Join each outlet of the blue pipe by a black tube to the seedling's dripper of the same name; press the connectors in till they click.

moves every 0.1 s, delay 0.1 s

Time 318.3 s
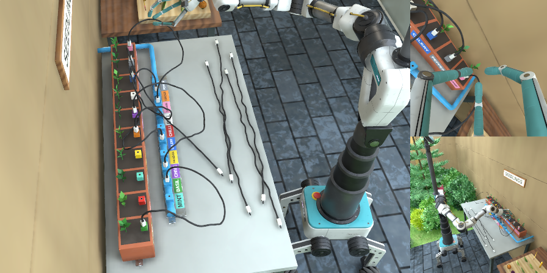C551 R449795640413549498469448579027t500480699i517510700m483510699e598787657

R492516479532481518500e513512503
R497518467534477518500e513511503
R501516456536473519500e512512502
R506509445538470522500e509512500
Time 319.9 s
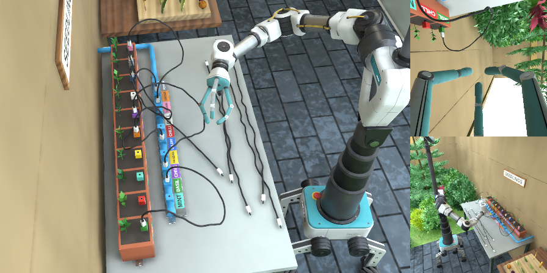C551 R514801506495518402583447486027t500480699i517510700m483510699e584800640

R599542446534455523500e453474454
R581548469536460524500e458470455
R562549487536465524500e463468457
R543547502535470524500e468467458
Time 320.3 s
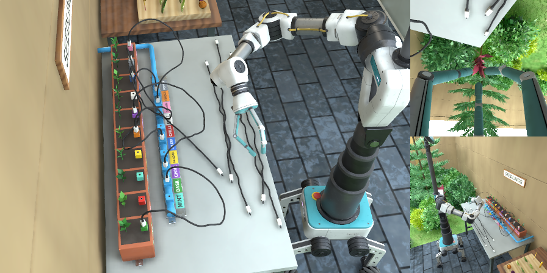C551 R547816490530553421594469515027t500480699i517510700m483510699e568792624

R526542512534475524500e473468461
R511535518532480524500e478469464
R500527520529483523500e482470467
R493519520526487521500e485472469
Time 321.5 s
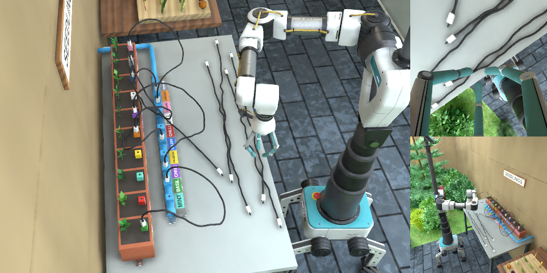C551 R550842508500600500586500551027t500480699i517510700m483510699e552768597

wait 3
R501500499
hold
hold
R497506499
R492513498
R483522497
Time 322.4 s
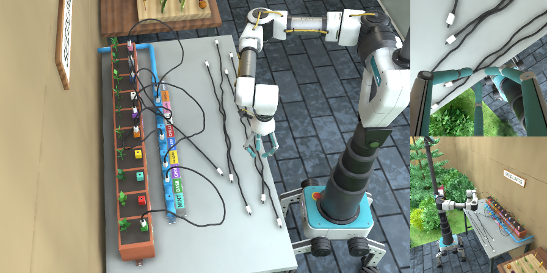C551 R549843508500600500586500550027t500480699i517510700m483510699e552769597

R474526495
R463524494
R455518493
R451511492
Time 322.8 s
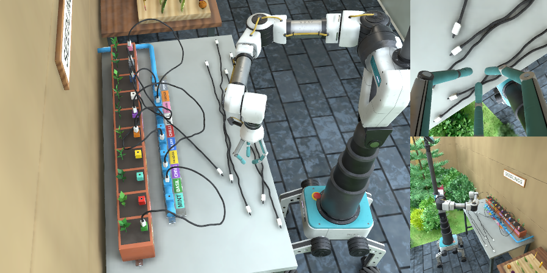C551 R541851507501600500586499551027t500480699i517510700m483510699e552773595

R451507492
R460504493
R472502495
R486501497
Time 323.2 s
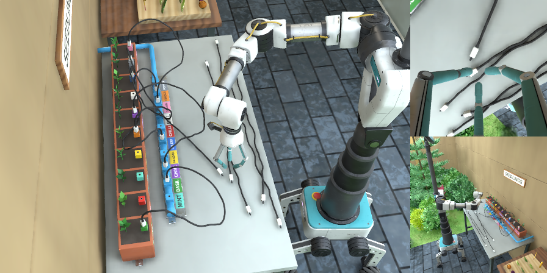C551 R523854504501600500586499550027t500480699i517510700m483510699e551774589

R495500499
hold
hold
hold
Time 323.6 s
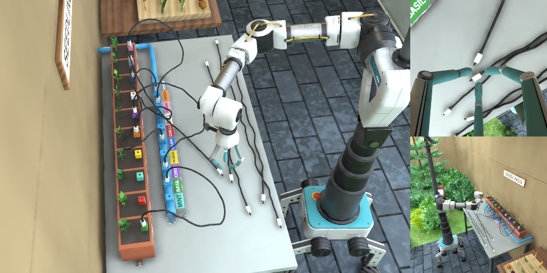C551 R520855504500600500586500551027t500480699i517510700m483510699e551774587

R498506500500499500500
R495513503500498500500
R491523505500497500500
R489528507500497501500
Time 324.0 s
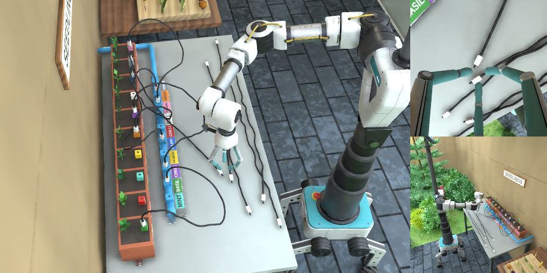C551 R519857505501600500586500552027t500480699i517510700m483510699e551775587

R491529506
R495525503
R499519501500499500500
R500513500
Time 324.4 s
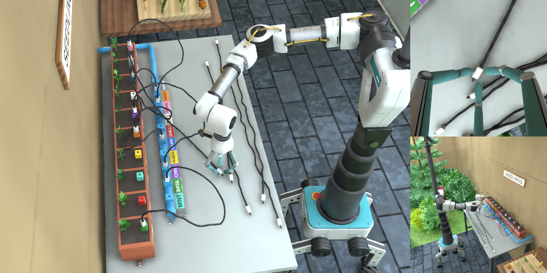C551 R516867507500600500584500554027t500480699i517510700m483510699e552780587

R501507500
R501503499
hold
hold
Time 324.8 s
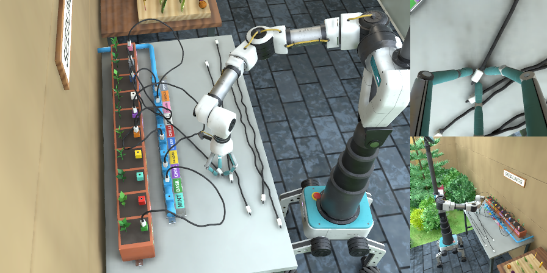C551 R516869507500600500584500554027t500480699i517510699m483510699e553781587

hold
Rt500504500i496498500m504498500
R501500499
Rt500504500i496498500m504498500
Rt500504500i496498500m504498500
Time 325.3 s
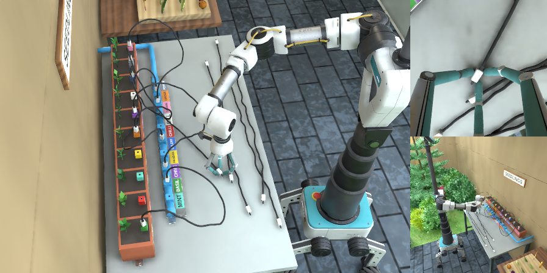C551 R516869507500600500584500554021t500483699i515509699m486508699e553781586

Rt500499500m499500500
R501500500499500500500t500506498i493495497m508495497
R501501501494502496500t500520492i478486490m524485489
R500501503488503493500t500533486i466479481m537477479
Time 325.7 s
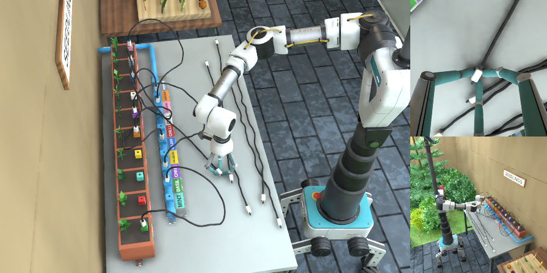C551 R516869507500600499584500554014t500484699i510507698m490507698e553781587

R499502505483501491500t500536483i470477481m530476481
R498502505480498491500i469478481m530477481
R498503505479494493500t500533486i468477480m531477480
R499504505478491495500t500532486
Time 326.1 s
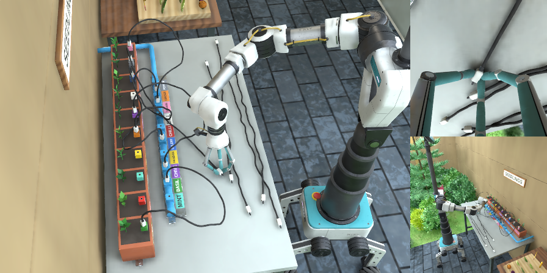C551 R516870507509598482585502553007t500487698i505507696m497507696e555787595

R499505505477487499500
R499505505475484502500
R500506504474481506500
R500507504473479510500
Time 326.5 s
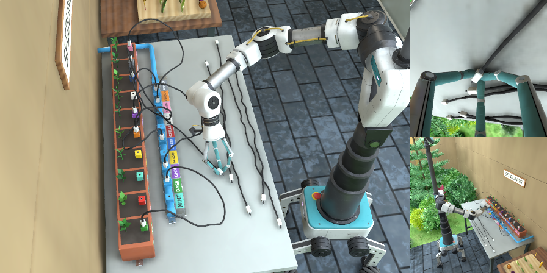C551 R516870507518588455575518564007t500487698i503507696m496507696e561796605

R501508503472477515500i470477481
R501509503473477519500
R500507502480483515500m534477479
R501502499i475477482
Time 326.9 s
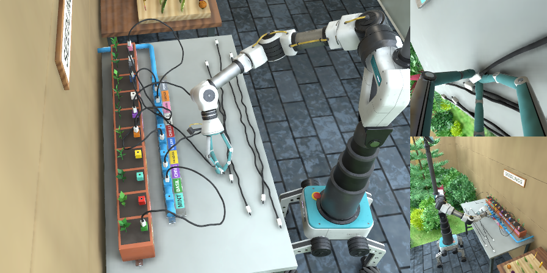C551 R516870508519573434550551570008t500486698i497507695m492505697e569807612

R501492497i478477483
R501481497i479476483
R501471497
R502468499i476477482
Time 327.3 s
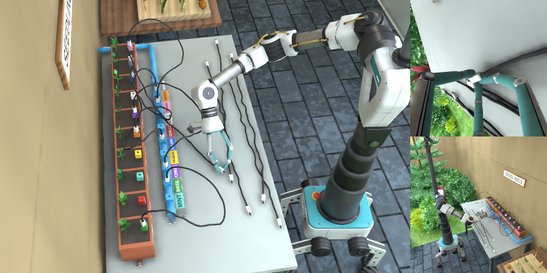C551 R515866507519570431545556569009t500487698i497508694m491505697e571809613

R502477499
hold
hold
hold
